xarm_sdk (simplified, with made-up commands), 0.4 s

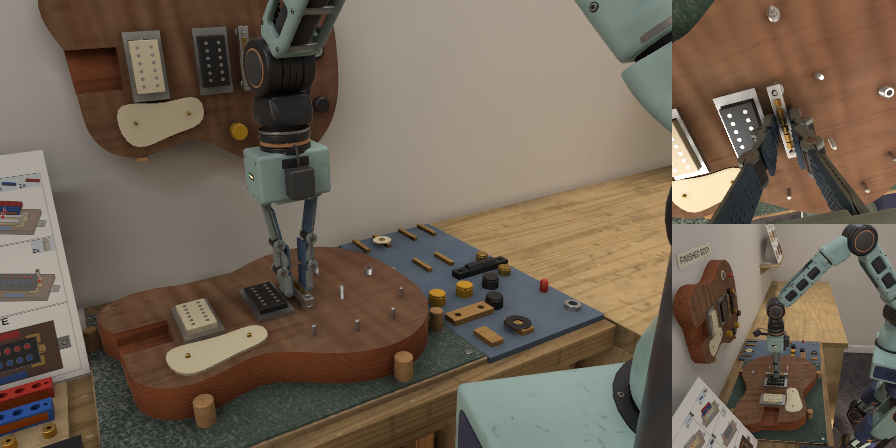R 457 264 81, 0 1 -100, 32 -95 -1, 16. Base. Camera -209 281 412, 93 -11 -36, -13 -99 -5
arm.set_servo_cartesian([456.7, 263.9, 80.7, -179.7, -0.3, 18.9])
arm.set_gripper_position(97)
base.move(0.0, 0.0, 0.0)

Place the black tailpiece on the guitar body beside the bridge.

arm.set_servo_cartesian([456.7, 263.9, 87.4, -179.7, -0.4, 18.9])
arm.set_gripper_position(150)
base.move(-0.1, -0.1, 0.0)
